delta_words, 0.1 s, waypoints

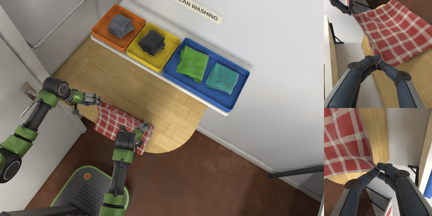R 45 1070 316, 49 57 66, 34 -82 46, 0, tips 0 -5 146, 12 6 148, -12 4 146. L -198 1078 438, 81 57 10, -57 82 -7, 0, tips 0 5 146, 12 -3 148, -12 -5 148. Base. Camera 1284, 11 93 36, 99 -11 0

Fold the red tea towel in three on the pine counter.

R right 8 down 18 away 14 tipnear 1 tipleft 1t500517491i500482491m500488494 L right 10 down 17 away 15 tipleft 2t500482490i500515492m500515492 B500500500
